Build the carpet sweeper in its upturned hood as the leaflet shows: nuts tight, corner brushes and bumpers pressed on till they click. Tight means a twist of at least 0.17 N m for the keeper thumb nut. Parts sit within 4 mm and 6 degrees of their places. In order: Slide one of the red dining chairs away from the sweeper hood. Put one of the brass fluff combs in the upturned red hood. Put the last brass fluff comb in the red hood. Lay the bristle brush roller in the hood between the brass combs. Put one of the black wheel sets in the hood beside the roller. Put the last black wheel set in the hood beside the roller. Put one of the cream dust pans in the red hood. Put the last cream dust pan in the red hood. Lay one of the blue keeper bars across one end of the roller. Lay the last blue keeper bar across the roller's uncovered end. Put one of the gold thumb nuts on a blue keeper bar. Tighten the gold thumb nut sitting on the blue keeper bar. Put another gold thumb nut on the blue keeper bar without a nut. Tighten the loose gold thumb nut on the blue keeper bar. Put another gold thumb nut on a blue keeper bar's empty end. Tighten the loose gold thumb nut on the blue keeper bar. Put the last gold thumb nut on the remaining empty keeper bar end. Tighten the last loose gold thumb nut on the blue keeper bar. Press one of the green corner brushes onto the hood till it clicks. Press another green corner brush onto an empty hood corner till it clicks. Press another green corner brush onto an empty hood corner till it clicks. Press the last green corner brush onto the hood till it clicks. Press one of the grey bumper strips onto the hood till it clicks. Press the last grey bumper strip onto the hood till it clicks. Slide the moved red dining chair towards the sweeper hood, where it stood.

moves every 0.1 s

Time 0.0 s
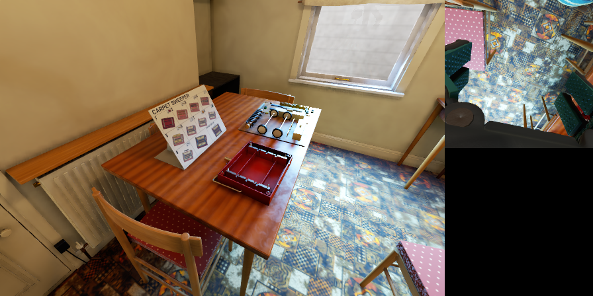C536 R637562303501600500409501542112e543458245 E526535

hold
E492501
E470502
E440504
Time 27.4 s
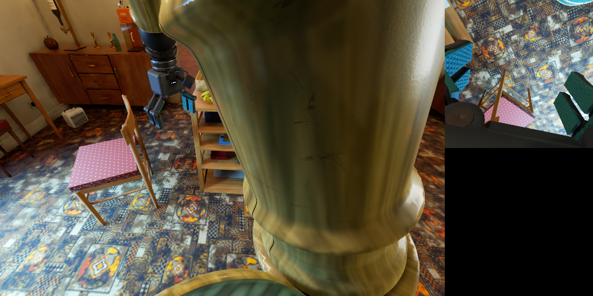C541 R461577373500600500434500425110e489458274 E454540

B500500425
B500500428
B500500432
B500500437
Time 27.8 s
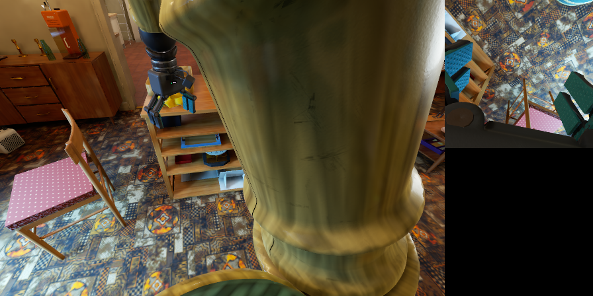C541 R461577373500600500434500425110e489458274 E454540

B500500443
B500500449
R499500499 B500500455
B500500462
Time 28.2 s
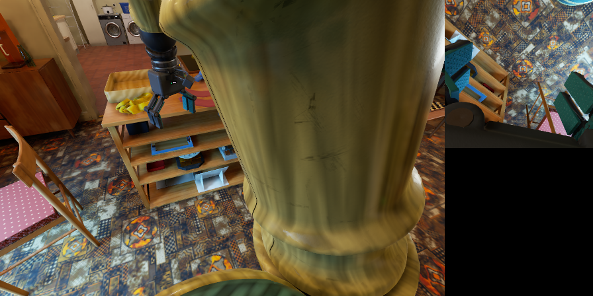C541 R461577373500600500434500425110e489458274 E454540

B500500470
B500500478
B500500486
R498499499 B500500494
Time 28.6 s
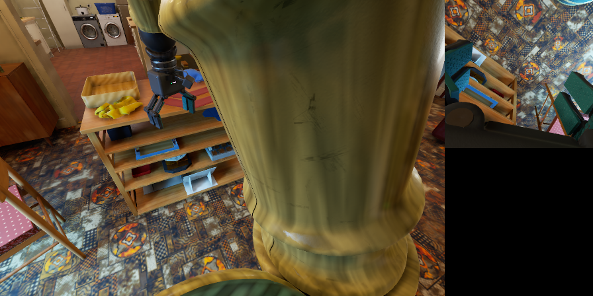C541 R460577373500600500434500425110e489458274 E454540

B502500500
B505500504
R499501501 B509500508
B514500512
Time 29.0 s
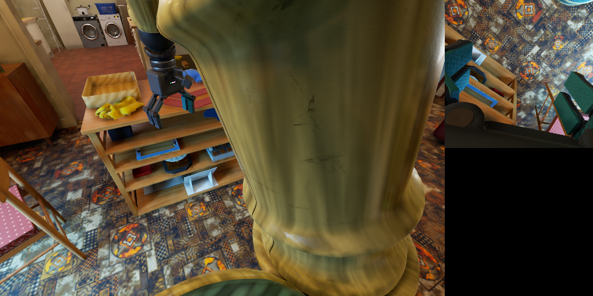C541 R460577373500600500434500425110e488458274 E454540

B518500516
B522500519
B527501522
R499500500 B531501526
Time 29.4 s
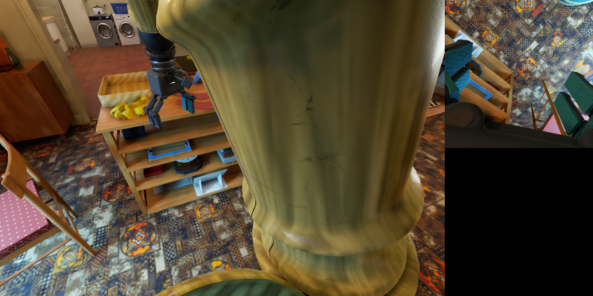C541 R460577373500600500434500425110e488458274 E454540

B535501527
B539501530
B543501534
B546502537
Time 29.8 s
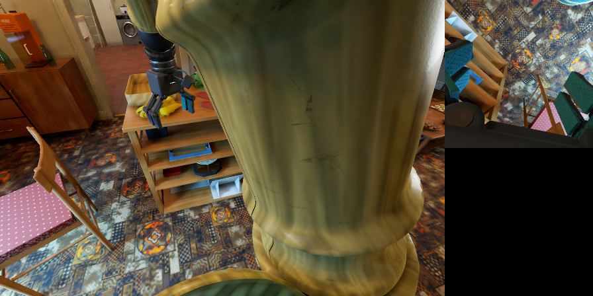C541 R460577373500600500434500425110e488458274 E454540

B549502540
R499500499 B552502541
B556502544
B559503547
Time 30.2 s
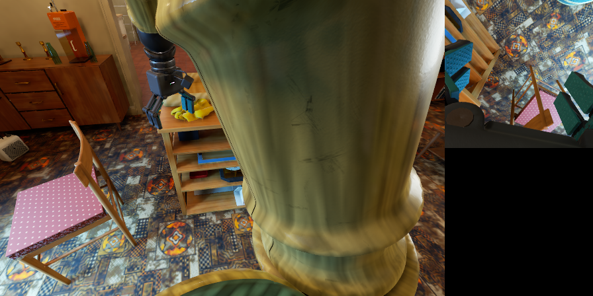C541 R460577373500600500434500425110e488458274 E454540

R498500500 B561503550
B563503550
B566503552
B568503554
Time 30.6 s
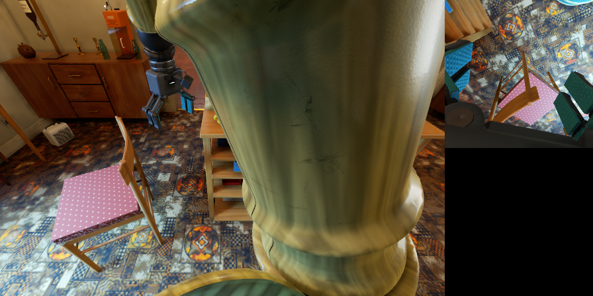C541 R460577373500600500434500425110e488458274 E454540

B569504555
B570504557
B572504557
B573504558
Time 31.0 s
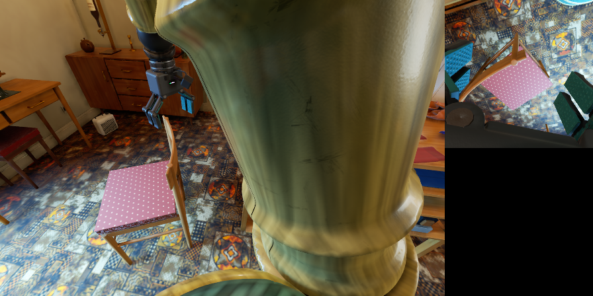C541 R460577373500600500434500425110e488458274 E454540

B574504558
B574504559
B574505560
R499499499 B574505559
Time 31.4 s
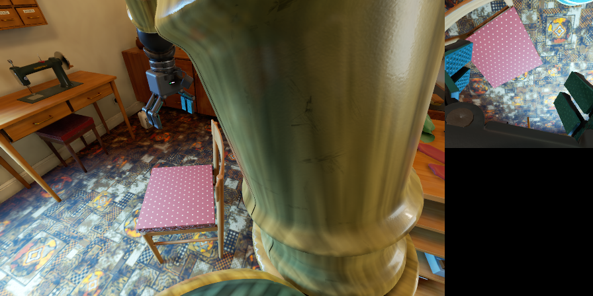C541 R460577373500600500434500425110e488458274 E454540

B574504557
B573504557
B572504558
B572504557
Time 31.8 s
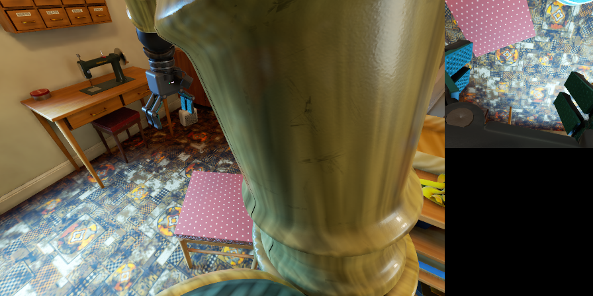C541 R459577373500600500434500425110e488458274 E454540

B570504556
B568504554
B566504552
B564504551
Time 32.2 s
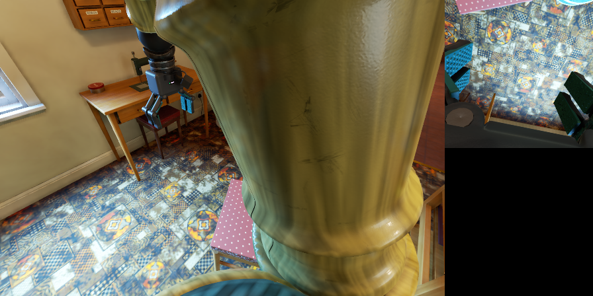C541 R459577373500600500434500425110e488458274 E454540

B562504548
B560503545
R501499499 B557503542
B553503541
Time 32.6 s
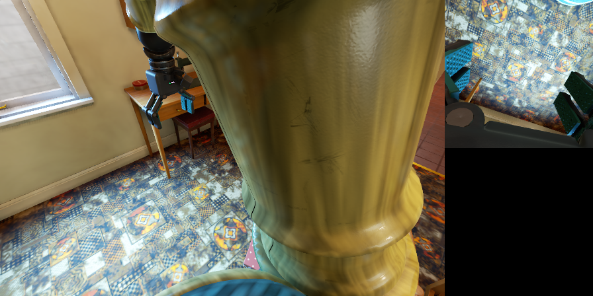C541 R460577373500600500434500425110e488458274 E454540

B550502538
B547502534
B544502533
B540502529
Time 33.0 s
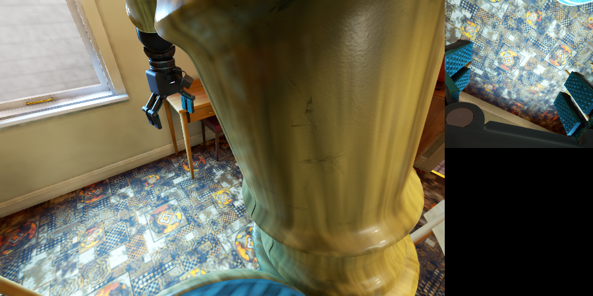C541 R460577373500600500434500425110e488458274 E454540

B537501525
R501499499 B533501522
R501500500 B528501520
B524501516
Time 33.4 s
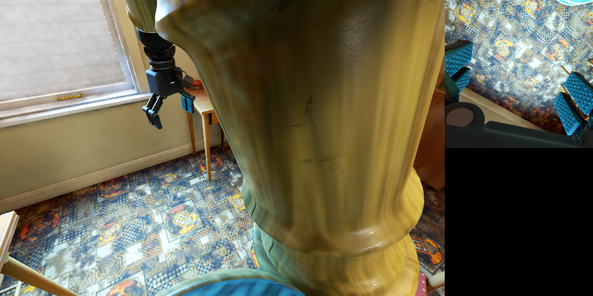C541 R460577373500600500434500425110e488458274 E454540

R502499499 B520500512
B516500509
B512500508
B507500506
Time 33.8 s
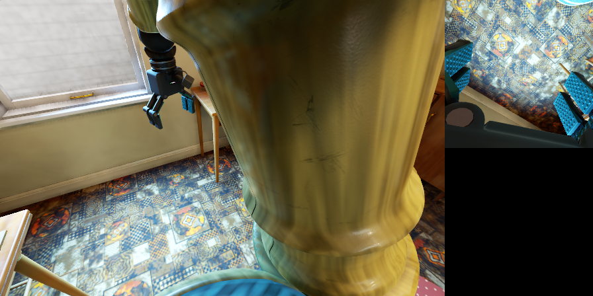C541 R460577373500600500434500425110e489458274 E454540

hold
B501500506
B500500513
B500500521
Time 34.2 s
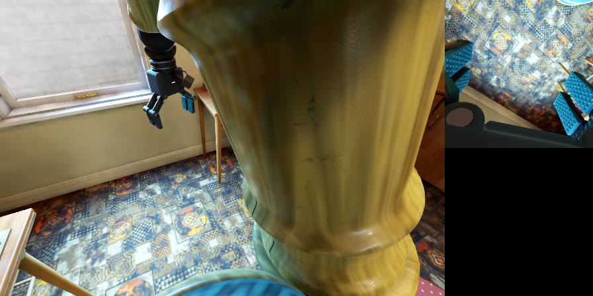C541 R460577373500600500434500425111e488458274 E454540

R498500499 B500500529
B499500535
B499500542
B500500549
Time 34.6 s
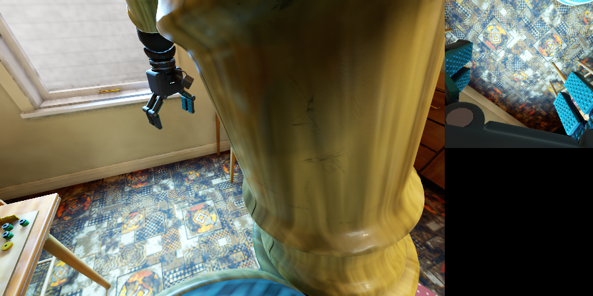C541 R460577373500600500434500425110e488458274 E454540

B500500555
R498500500 B500500560
B500500566
B499500571
